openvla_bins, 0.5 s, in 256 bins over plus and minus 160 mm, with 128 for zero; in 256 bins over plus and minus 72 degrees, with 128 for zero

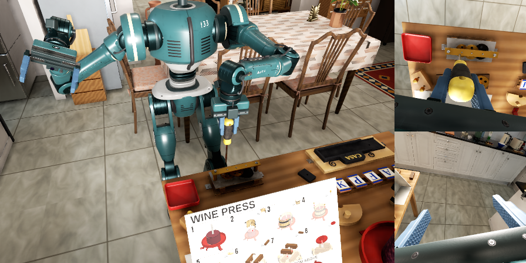R -403 -134 738, 9 88 -47, -86 -16 -48, 110. L 103 -4 907, 2 79 62, 99 -10 9, 32. Base. Camera 816, -1 -79 -61

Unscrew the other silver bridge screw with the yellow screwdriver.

128 128 128 128 128 128 255 201 116 145 129 150 145 0 128 128 128
